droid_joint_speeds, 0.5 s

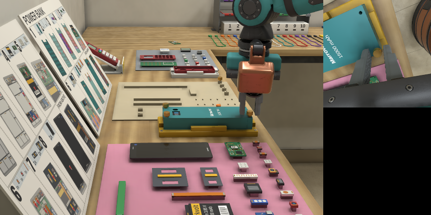R joints 20 -1 109 0 71 -114, 604 -193 880, 0 0 -100, -100 -8 0, 21. Camera 606 818 1208, 18 -93 -31, -98 -19 1

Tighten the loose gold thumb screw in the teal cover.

[0.00, 0.00, 0.00, 0.01, 0.00, -0.88, 1.00]
